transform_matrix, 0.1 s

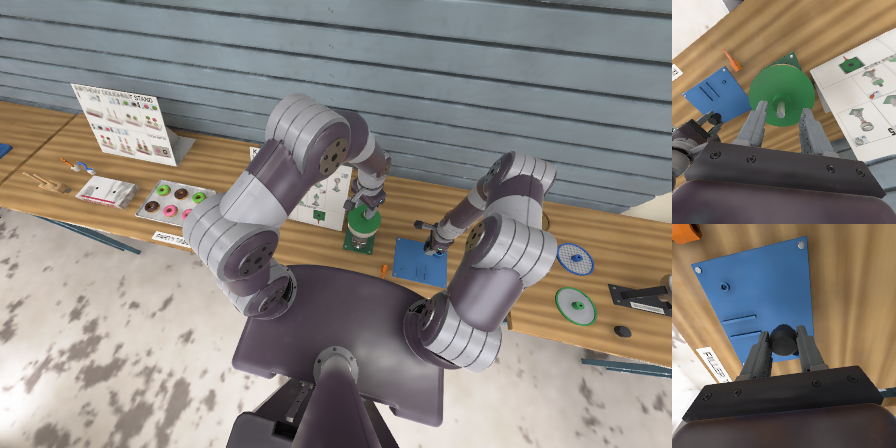R 394 -275 849, 1 0 -100, 100 -1 1, 36. L 387 6 1051, 0 -1 -100, 63 78 0, 46. Base. Camera 5 12 1686, 43 10 -90, 23 -97 0
right matrix: 0.006 1.000 0.006 0.394 1.000 -0.006 0.000 -0.275 0.001 0.006 -1.000 0.849; gripper: 0.036
left matrix: -0.778 0.628 0.003 0.387 0.628 0.778 -0.008 0.006 -0.007 -0.004 -1.000 1.051; gripper: 0.046
base: 0.000 0.000 0.000

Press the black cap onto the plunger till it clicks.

right matrix: 0.005 1.000 -0.003 0.392 1.000 -0.005 0.002 -0.249 0.002 -0.003 -1.000 0.898; gripper: 0.026
left matrix: -0.789 0.615 -0.008 0.380 0.615 0.789 -0.001 0.049 0.006 -0.005 -1.000 1.062
